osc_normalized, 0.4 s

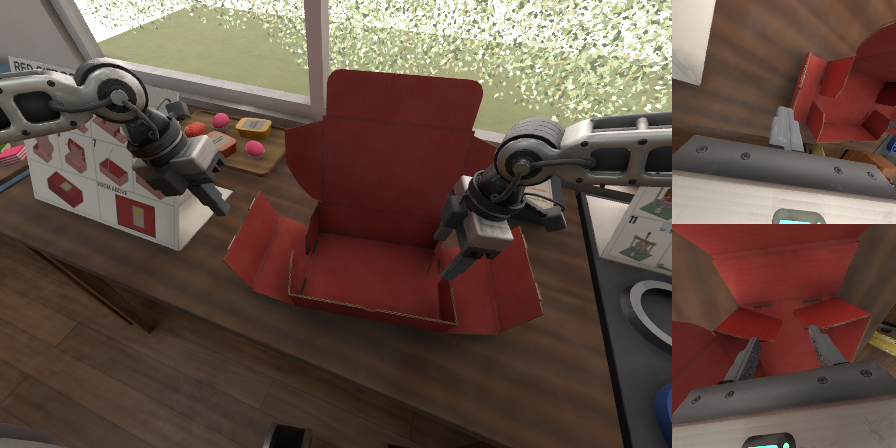R 424 -127 94, 0 17 -98, -100 -8 -1, 67. L 427 252 143, 7 -30 -95, -3 -96 29, 0. Base. Head 8 50. Camera 116 12 501, 64 9 -76, 15 -99 0

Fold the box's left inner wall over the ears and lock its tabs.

[0.000, 0.000, 0.000, 0.000, 0.000, 0.000, -0.23, -0.001, 0.087, -0.455, -0.233, -0.057, 0.021, 1.00, 0.000, 0.000, 0.000, 0.000, 0.000]
